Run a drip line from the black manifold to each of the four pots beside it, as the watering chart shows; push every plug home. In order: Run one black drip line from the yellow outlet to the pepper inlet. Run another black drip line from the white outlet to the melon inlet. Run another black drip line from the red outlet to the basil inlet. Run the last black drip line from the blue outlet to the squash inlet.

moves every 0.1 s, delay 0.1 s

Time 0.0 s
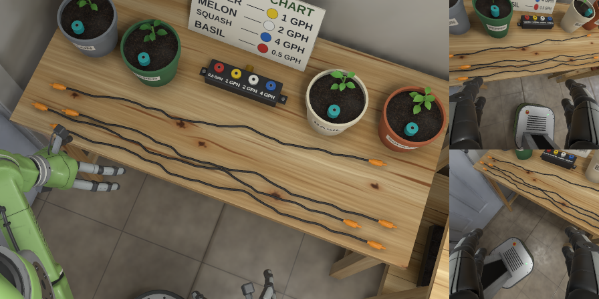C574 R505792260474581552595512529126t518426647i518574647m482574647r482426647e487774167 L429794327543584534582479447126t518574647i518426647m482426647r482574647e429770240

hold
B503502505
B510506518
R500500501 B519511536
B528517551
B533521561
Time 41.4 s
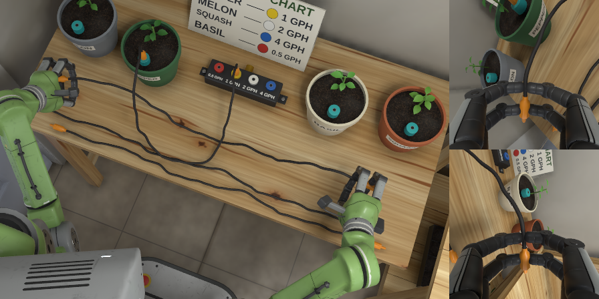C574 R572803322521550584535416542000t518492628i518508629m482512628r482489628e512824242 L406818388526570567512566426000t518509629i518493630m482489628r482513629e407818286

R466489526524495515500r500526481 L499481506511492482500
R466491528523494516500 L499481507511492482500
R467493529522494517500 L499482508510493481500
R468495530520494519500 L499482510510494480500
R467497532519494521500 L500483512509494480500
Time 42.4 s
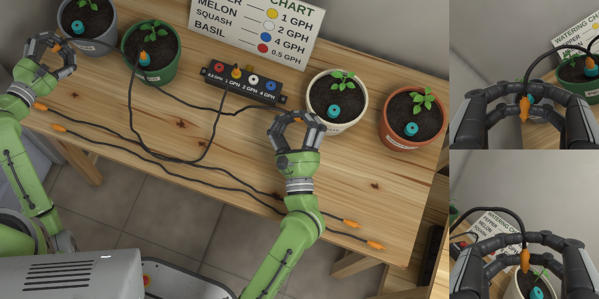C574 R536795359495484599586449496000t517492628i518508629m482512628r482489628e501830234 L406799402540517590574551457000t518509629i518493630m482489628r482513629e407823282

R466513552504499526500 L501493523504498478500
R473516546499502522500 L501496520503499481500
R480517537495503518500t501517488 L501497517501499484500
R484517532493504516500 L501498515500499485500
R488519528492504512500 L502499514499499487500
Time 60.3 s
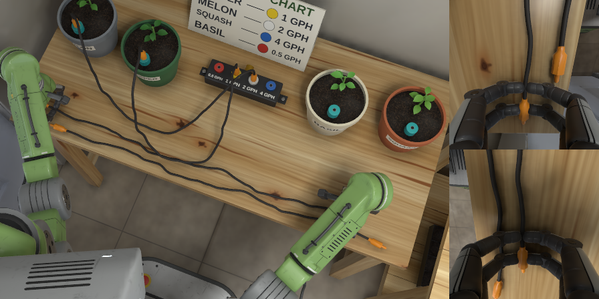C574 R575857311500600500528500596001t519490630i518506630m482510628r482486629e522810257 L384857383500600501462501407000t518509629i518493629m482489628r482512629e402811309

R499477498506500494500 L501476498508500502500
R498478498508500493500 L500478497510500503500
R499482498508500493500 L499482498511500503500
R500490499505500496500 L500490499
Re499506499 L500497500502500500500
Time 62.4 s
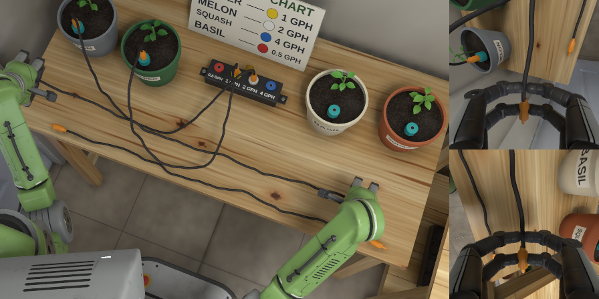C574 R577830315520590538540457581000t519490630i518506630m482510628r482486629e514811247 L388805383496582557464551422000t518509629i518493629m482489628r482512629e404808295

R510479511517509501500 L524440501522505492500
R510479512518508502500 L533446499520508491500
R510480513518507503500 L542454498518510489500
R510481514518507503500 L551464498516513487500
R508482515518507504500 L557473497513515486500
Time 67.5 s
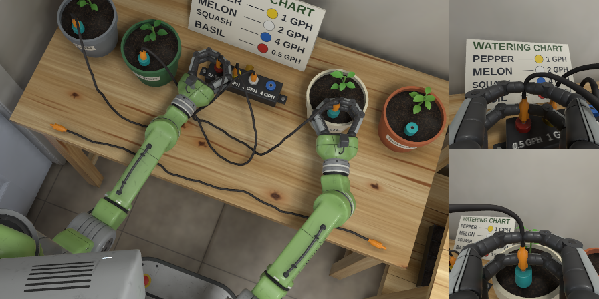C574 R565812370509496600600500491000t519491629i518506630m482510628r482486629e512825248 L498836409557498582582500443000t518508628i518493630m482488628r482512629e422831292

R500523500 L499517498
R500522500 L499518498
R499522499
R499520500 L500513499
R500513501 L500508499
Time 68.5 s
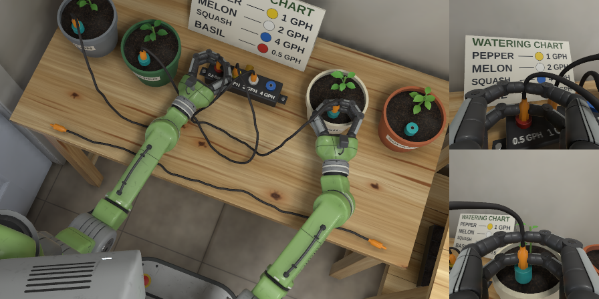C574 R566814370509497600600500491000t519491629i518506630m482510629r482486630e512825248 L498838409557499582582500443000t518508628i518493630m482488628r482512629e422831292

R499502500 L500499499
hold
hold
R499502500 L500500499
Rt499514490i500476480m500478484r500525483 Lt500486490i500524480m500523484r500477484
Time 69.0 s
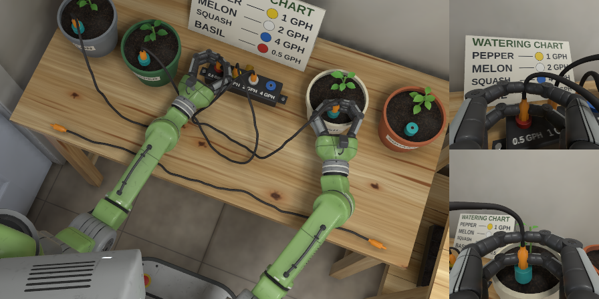C574 R566814370509497600600500491000t519491629i518506630m482510628r482486630e512825248 L498838409557499582582500443000t518508628i518493630m482488628r482512629e422832292

R498501500t500503497i500492492m500492494r500511493 Lt500496497i500510492m500511494r500489494
R497500500t500492501i500509499m500507501r500497500 L499499498t500507502i500494499m500498501r500502501
R497500496t500489502i500514500m500510502r500493501 L497498496t500509502i500490500m500494502r500505502
R498500490t500488503i500515501m500510502r500492501 L495498492t500509502i500489500m500494502r500505501
R498499482t500494501i500509501r500494501 L493498488i500493501r500505501
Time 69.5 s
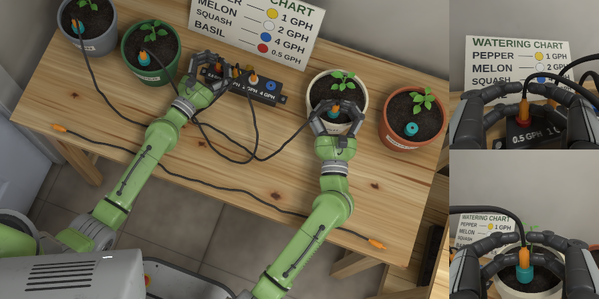C574 R565814370509497600600500491013t519484629i518513629m482516629r482484630e511825248 L497838408557499582582500443009t518514630i518488630m482486630r482515630e422832291

R497498477t500499501i500503501m500502501r500498501 L492498486t500501500i500498500m500499500r500502500
R498499483t500501500 L495498490
R499499494i500499500m500499500r500501500 L498498496t500499500r500499500
hold
hold
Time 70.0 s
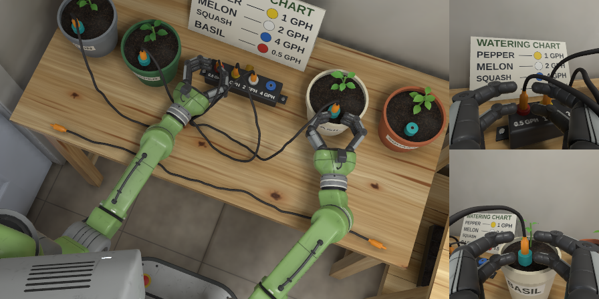C574 R564814362509497600600500491026t519479631i518521631m482521631r482479631e508826243 L495838404557499582582500443019t518517630i518482630m482482630r482518631e419832287

hold
hold
R499499497
hold
hold
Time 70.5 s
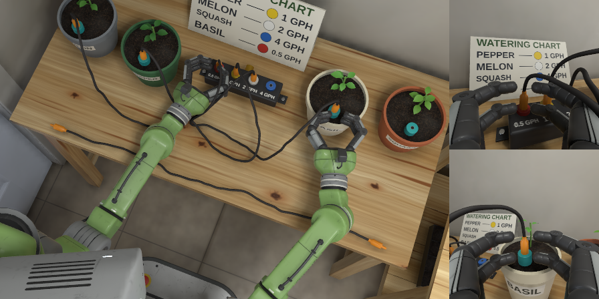C574 R564814362509497600600500491026t519479631i518521630m482521631r482479631e508826243 L495838404557499582582500443019t518517630i518482630m482482630r482518631e419832287

Lt500500501
hold
hold
R499499495 L499498497t500495499i500505500m500505500r500495500
R498499492 L498498496
R498499490 L498498495m500505500r500495500
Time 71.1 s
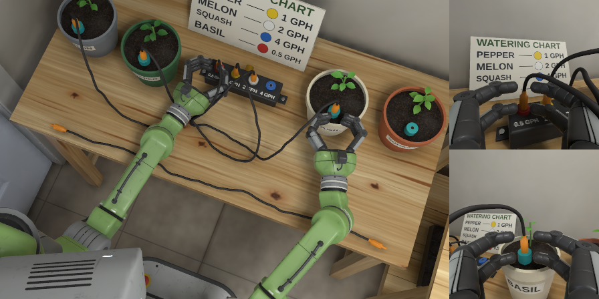C574 R564814361509497600600500491026t519479631i518521630m482521631r482479631e507826242 L495838404557499582582500443014t518515631i518484630m482484630r482516631e419832287

R499499489 L497498494t500497500i500505500m500505500r500495500
R499499488 L495498490501500501500i500505500m500505500r500495500
R501498488 L493497487502500502500t500497500i500505500m500505500r500495500
R505498486 L491497483504500505500t500497500i500505500m500505500r500495500
R510498485500501499500 L490494482507500508500t500496500i500505500m500505500r500495500
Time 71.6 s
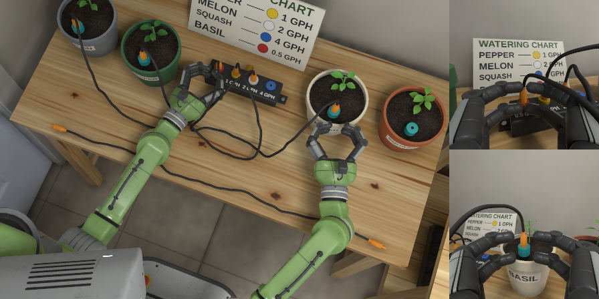C574 R564813355509497600600500491026t519479631i518521630m482521631r482479631e505826239 L492838400557500582582503443002t518509630i518491630m482492630r482508631e417831283

R516498486499503497500 L492491484510500511500t500496500i500505500m500505500r500495500
R521497487498504494500 L494487488512500513500t500496500i500505500m500506499r500494499
R520498488496504491500 L496484492514500514500t500495500i500506500m500506499r500494499
R518498489494505488500 L497482495516500515500t500495499
R517498488492504485500 L498479497518500517500t500494499i500506498m500506498r500494498
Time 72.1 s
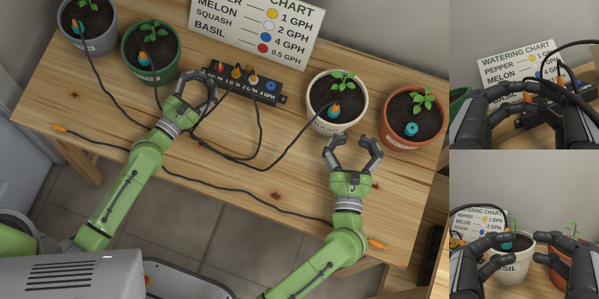C574 R574813348514500599598489486026t519479631i518521630m482521631r482479631e505826239 L489832393558496582578534447000t518506632i518494633m482494633r482506633e413832276

R517498486491503484500 L499477497519500518500t500493494i500512492m500511492r500488492
R518498483490502483500 L499474498520500518500t500486489i500522483m500522484r500478483
R519499481488502483500 L499470499519500517500t500480482i500531472m500530473r500470472
R519499481487502483500 L498457498515502510500t500479481i500532470m500531471r500468470
R517498481487501483500 L498444495511505503500
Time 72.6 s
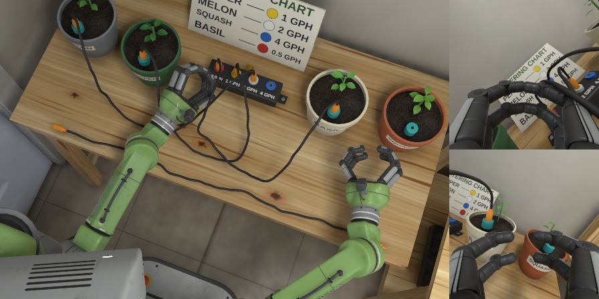C574 R585813339521514597589456487026t519479631i518521630m482521631r482480631e507825240 L488818393560487579560572465000t518504631i518495632m482495632r482505632e413835276

R515499482486500484500 L496438493507508500500r500469471
R514499483486500485500 L495437491504510500500e505496513
R513499484487500486500 L494441488504508503500e504496513
R511500486487500487500 L493447485506505506500e504496512
R509499487488500489500 L492456482510501509500
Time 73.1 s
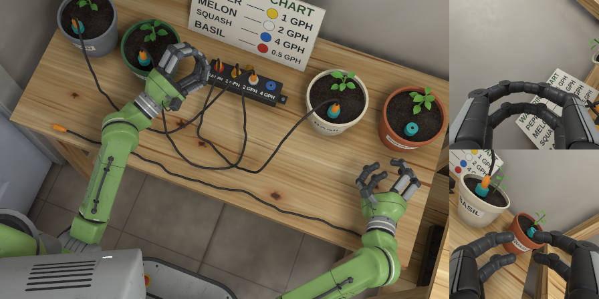C574 R593813330527530591573431501026t519479631i518521630m482521631r482480631e511823241 L486786388571481568553578467000t518504631i518495632m482495631r482505632e414833281

R507499488490500491500 L491465479512499511500t501498498i500503497m500503497r500497497
R506500490491500492500 L491473476511499508500t501500499i500502498m500502498r500498498
R506500492492500493500 L491480477508499504500t500498497i500504496m500503496r500496496
R503499495495500496500 L494490485t500495496i500508494m500508494r500492494
Lt500499498i500503497m500503497r500497497
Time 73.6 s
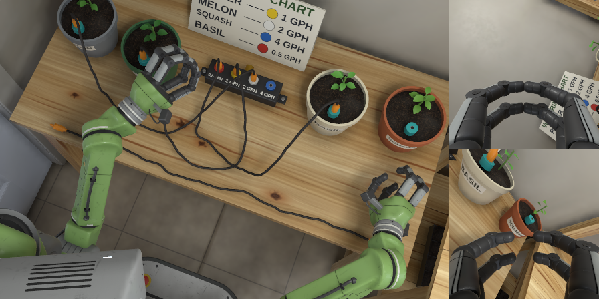C574 R597814325533541585561422514026t519479631i518521630m482521631r482480631e514822242 L482770376573479565542589482000t518506631i518494631m482494631r482506631e414831280

Lm500502498r500498498
Li500502498
hold
Lr500498498
Lt500499499
R499499500 L499499499
L499499499m500502499
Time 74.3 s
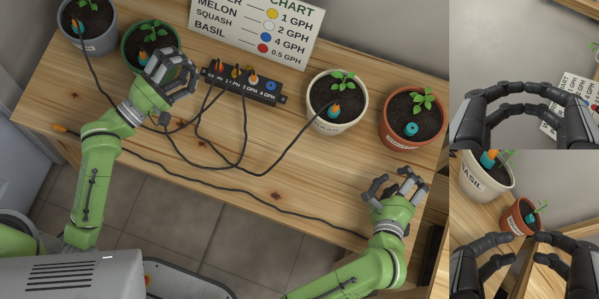C574 R597814325533541585561422515026t519479631i518521630m482521631r482480631e514822242 L482770376573479565542589482000t519506630i518494631m482494630r482507630e413831279

hold
L499499499
hold
R498500495498500499500 L491499499501498502500
R498501489496499497500 L476498499502495505500
R498501485493499496500 L462497503502491508500
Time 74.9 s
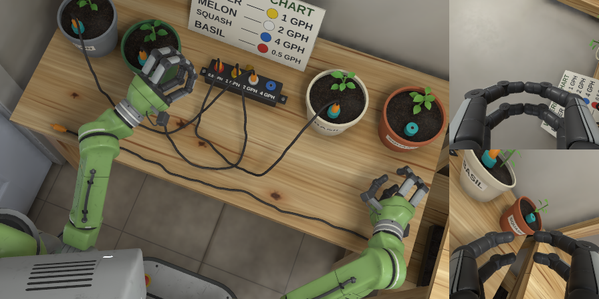C574 R597814324533543584560422516026t519479631i518521630m482521631r482480631e514822242 L479770376572480567540590483000t519507630i518494630m482494630r482507630e413831279

R498502485491499496500 L452496510502488511500
R499502485490499495500 L446497517501485515500
R500503486488498494500 L443500522500483518500
R501503487487497494500 L442502523499483519500
R502502486486497494500 L441503522497483519500
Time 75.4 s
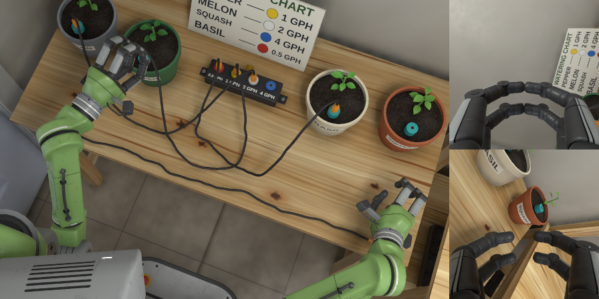C574 R597816316535554576551421533026t519479631i518521630m482521631r482480631e513821241 L452770385557495582518598493000t519507630i518494630m482494630r482507630e411830280

R503503486485497494500 L440506519495483520500
R502503487485497494500 L438509515493483520500e493491522
R501504488485497494500 L439513510490483520500r500498499e493492520
R500504488485497495500 L441517504488483520500
R500504488485497496500 L445523496485484519500
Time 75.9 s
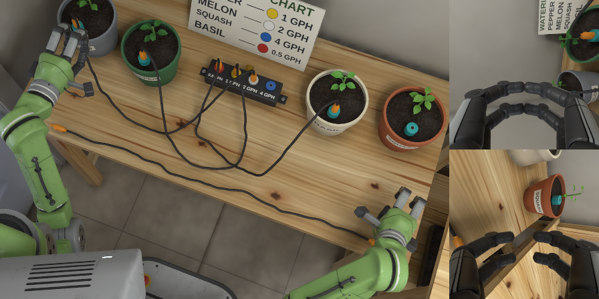C574 R598819309538569561540428556026t519479631i518521630m482521631r482480631e516818243 L419776393528522593485597481000t519507630i518494630m482494630r482507630e408825290

R499505487485497496500 L450531489483486518500
R498506487484496496500 L459537481481488516500
R497508486484496496500 L468543473479491515500
R495508485485497497500 L479543469477494513500
R493509485485497498500 L487540469475496510500
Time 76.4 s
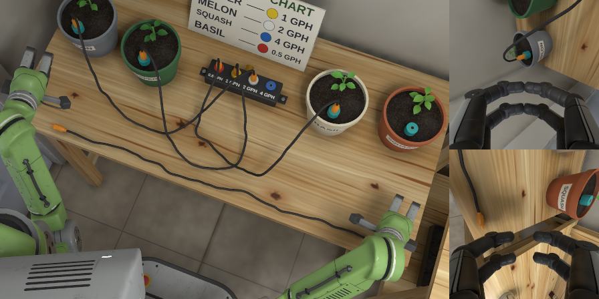C574 R597823301540581542531445577026t519479631i518521630m482521631r482480631e517816244 L396796384497556583464577447000t519507630i518494630m482494630r482507630e407823288

R492510485485497500500 L492541471474497506500
R492511486486498502500 L494545473474498503500
R492512487489499503500 L495548476478499501500e502499488
R492514487494500503500 L496549482487499500500
R494516489497501502500 L497545489
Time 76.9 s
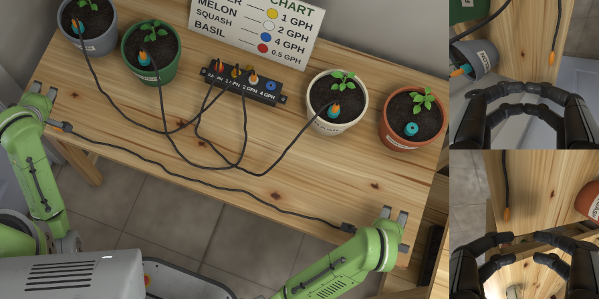C574 R593829293538590524528465589026t519479631i518521630m482521631r482480631e515815245 L392821369489584553461546420000t519507630i518494630m482494630r482507630e409821282

R497515493 L498537495
R498511497 L499524498499500500500
R499506498 L499510499
hold
Lm500501499
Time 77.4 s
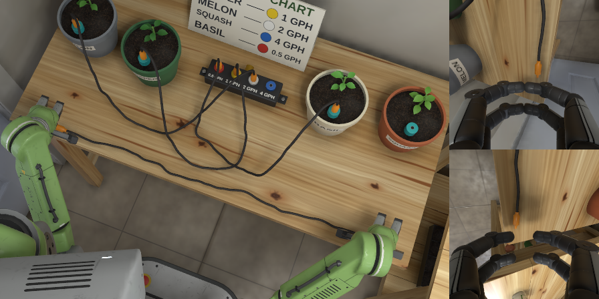C574 R592835291537591522529467590026t519479631i518521630m482521631r482480631e512817243 L391835367489586550462543418000t519507630i518494630m482494630r482507630e410826274

hold
hold
L500500499m500502499
R500499500
L500500500
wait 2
L500499499
R500501500500500501500 L500500499500500499500
R498506502498501505500 L503506499495500498500t500503500i500497499m500497500r500503500
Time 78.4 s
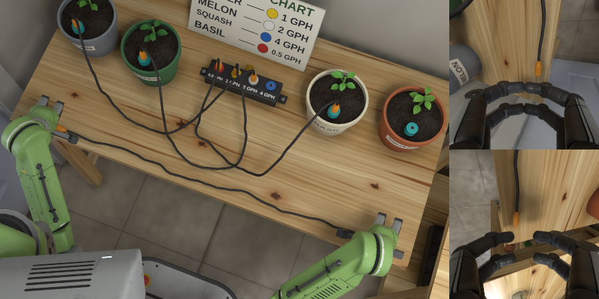C574 R592835291537590522529467590026t519479631i518521630m482521631r482480631e512817243 L392835367489586550462543418000t519507630i518494630m482493630r482507630e410826274

R496512504495503509500 L506512499489500497500t500512501i500489500m500489500r500511500
R496516506493504512500 L507514500484500496500t500516501i500484501m500484501r500516501
R497516506493504515500 L507515500481500496500
R497517505492504517500 L506516500479500496500t500505500m500493501
R497518504492505516500 L505517500478500495500i500498500m500498500r500502500
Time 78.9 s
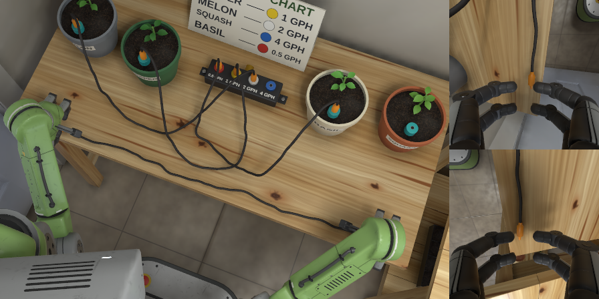C574 R590842293520597512539481590026t519479631i518521630m482521631r482480631e519813247 L395842367494595530464526411025t519522631i518480631m482480630r482520631e409822282

R497521503493504513500 L505520500481500495500t500499500
R497522502495503509500 L504522499486500497500m500501500
R498521501498501505500 L503523498492500498500r500499500e500494506
R499518500 L501521498i500501500e501499498
R499514499 L500516498t500499500e501502494
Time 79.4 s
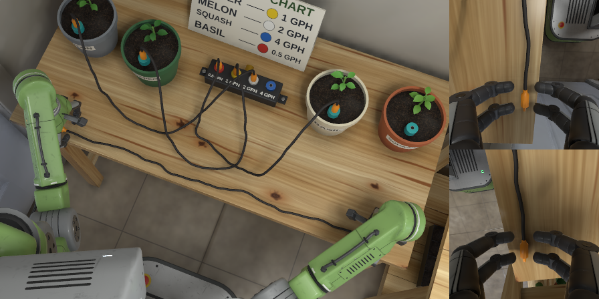C574 R588854295499600500546501589026t519479631i518521630m482521631r482480631e526809253 L398853366500600500465500406028t519522631i518478631m482478631r482522631e407813293

R499510499 L500511499i500502500m500501500r500499500e501504496
Le500503498
L500502499
hold
Lr500499500
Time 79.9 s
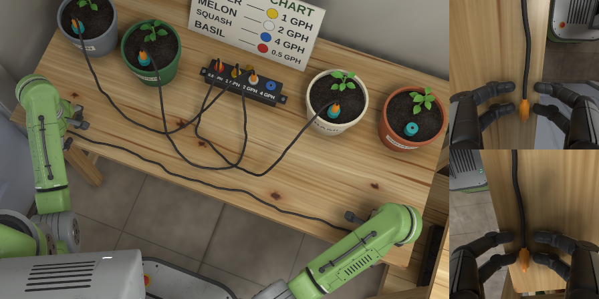C574 R588858295500600500546500589025t519479630i518520630m482520630r482480630e526811253 L398858366501600500465501406025t519521631i518480631m482479631r482521630e408814292

Rt500502500i500498500m500498500r500502500 Lt500498500i500503500m500503500r500497500
Rt500504500i500495500m500496500r500505500 Lt500496500i500505500m500505500r500495500
Rt500504500 Lt500496500i500505500m500505500r500495500
Rt500504501i500496501m500496501r500504501 Lt500496500i500505500m500505500r500495500
Ri500496501m500496501r500504501 Lt500497500i500505500m500505500r500495500
Rt500503500i500495500m500496500r500504500 Lt500497500i500505500m500505500r500495500
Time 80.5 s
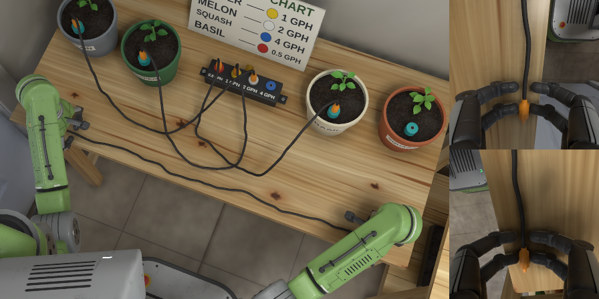C574 R588858295500600500546500589015t519484631i518515631m482516630r482485630e526811253 L398858366501600500465501406014t519516630i518486631m482485630r482515630e408814292

Rt500503500i500495500m500495500r500505500 Lt500497500i500505500m500499500r500501500
Rt500504500i500495500m500499500r500500499 Lt500496500i500505500m500499500r500501500
Rt500504500i500495500m500501500 Lt500496500i500505500
Rt500504500i500495500 Lt500496500i500505500
Rt500504500i500495500 Lt500496500i500505500
